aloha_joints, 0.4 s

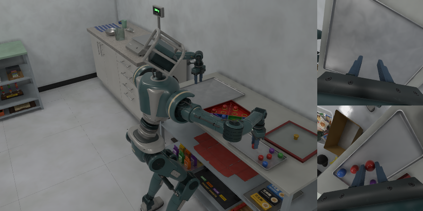R joints 111 82 -121 106 -91 79 49, 389 -439 61, 0 -1 -100, 44 90 -1, 28. L joints 96 49 -94 87 -86 90 139, 519 280 132, 1 0 -100, 98 20 1, 43. Torso joints 338. Base. Camera -672 -1299 1118, 40 76 -52, 87 -49 -5
[1.680, 0.851, -1.648, 1.511, -1.501, 1.572, 2.435, 0.39, 1.937, 1.428, -2.117, 1.843, -1.581, 1.387, 0.859, 0.26, 0.338, 0.000, 0.000, 0.000]

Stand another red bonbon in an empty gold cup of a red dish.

[1.679, 0.851, -1.648, 1.512, -1.502, 1.571, 2.435, 0.39, 1.925, 1.256, -2.066, 1.904, -1.529, 1.395, 1.055, 0.23, 0.339, 0.000, 0.000, 0.000]
